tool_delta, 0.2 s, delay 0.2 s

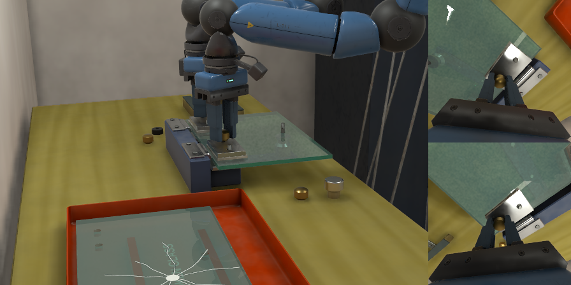R -36 364 1427, 0 100 0, -29 0 -96, 25. L 7 364 1242, 0 100 0, -78 0 -63, 25. Base. Camera 454, -1 30 96, 100 3 0

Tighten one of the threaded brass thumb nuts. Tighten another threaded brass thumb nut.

R500500500500500603488 L501501500500500604488 B500500500
